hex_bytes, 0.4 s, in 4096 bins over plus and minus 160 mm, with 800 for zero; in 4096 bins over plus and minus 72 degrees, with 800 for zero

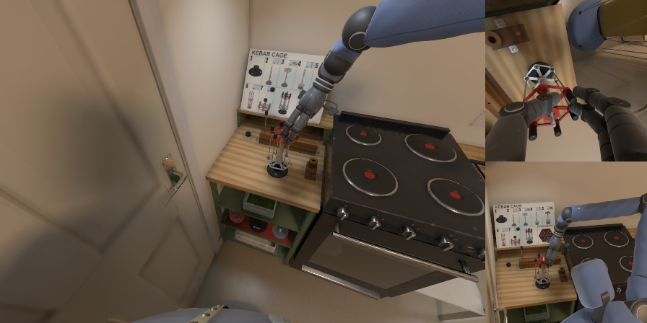R 175 419 544, -39 91 -15, -57 -36 -74, 18, tips 0 -22 177, 15 21 178, -15 16 177. Base. Camera 655, 0 71 70, 100 0 0

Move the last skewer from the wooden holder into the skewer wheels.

7C6855712800800800DC78008008008008037FE8007C07F6800800800
